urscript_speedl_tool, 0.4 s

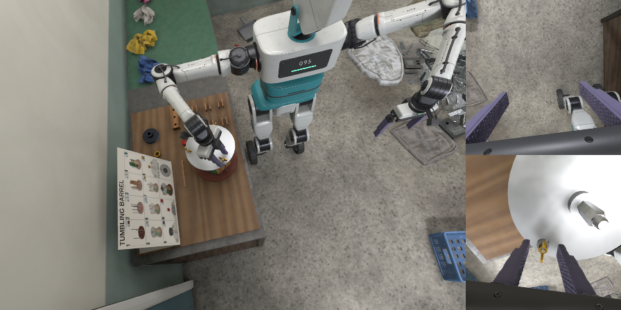R -138 954 401, 23 97 -7, 33 -1 94, 50. L 573 922 489, 0 100 0, -98 0 -21, 128. Base. Camera 1163, -9 91 40, 100 10 0

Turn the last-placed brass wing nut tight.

speedl(in_tool([-0.020, -0.001, -0.010, 0.01, 0.53, 0.00]), a=5) # right
rq_move(156) # right
speedl(in_tool([0.000, 0.000, 0.000, 0.00, 0.00, 0.00]), a=5) # left
rq_move(0) # left
set_base([0.000, 0.000, 0.000])
